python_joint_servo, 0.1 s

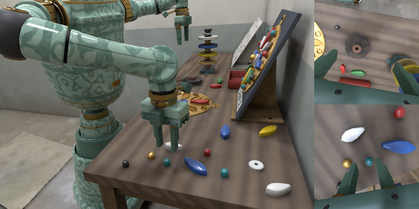R joints 97 53 -107 93 -117 84 -64, 516 -319 59, 0 0 -100, 99 -17 0, 35. L joints 113 85 -93 132 137 -118 87, 353 359 221, 1 0 -100, 0 100 0, 110. Torso joints 284. Base. Camera 709 -757 388, -40 82 -41, 91 40 -8
right.servo_j([1.689, 0.920, -1.868, 1.618, -2.047, 1.467, -1.112])
right.gripper.move(0.035)
left.servo_j([1.967, 1.482, -1.629, 2.306, 2.386, -2.064, 1.526])
left.gripper.move(0.110)
torso.move(0.284)
base.move(0.000, 0.000, 0.000)

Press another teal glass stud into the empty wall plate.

right.servo_j([1.666, 0.935, -1.869, 1.587, -2.040, 1.441, -1.136])
